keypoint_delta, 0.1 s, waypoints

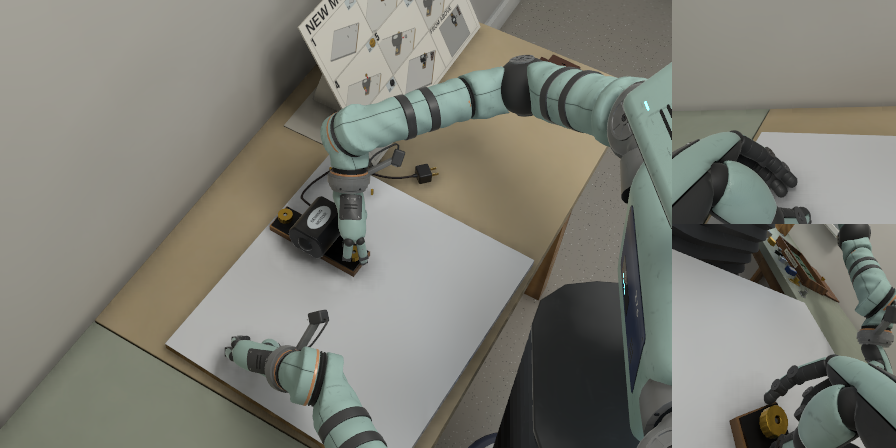R 29 1289 862, -1 100 -1, -5 -1 -100, 9, tips -1 25 105, 27 55 105, 6 37 63. L -122 1304 702, 0 78 63, 100 2 -3, 20, tips 12 -23 104, 17 -55 105, 3 -56 105. Base. Camera 1336, 0 82 58, 100 0 0

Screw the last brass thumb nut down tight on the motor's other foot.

R499501499497500493498500511t512519497i492482494m500500500 L499514501511500498493501498t500500500i500500500m496481505 B500500500
